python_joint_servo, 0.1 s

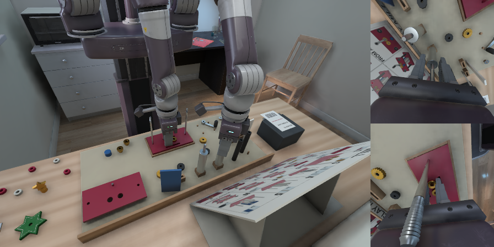R joints -26 53 29 86 1 11 -55, 402 -25 36, 0 1 -100, -98 19 0, 20. L joints -10 63 13 63 1 41 58, 561 96 107, 0 -1 -100, -74 67 0, 35. Torso joints 864. Base. Camera 815 -184 497, -67 37 -65, 44 90 5
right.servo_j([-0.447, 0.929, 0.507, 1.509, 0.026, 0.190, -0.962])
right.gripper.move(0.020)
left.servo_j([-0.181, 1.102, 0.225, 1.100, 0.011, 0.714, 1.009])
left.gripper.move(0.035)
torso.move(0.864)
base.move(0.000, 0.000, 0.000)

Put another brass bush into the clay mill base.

right.gripper.move(0.035)
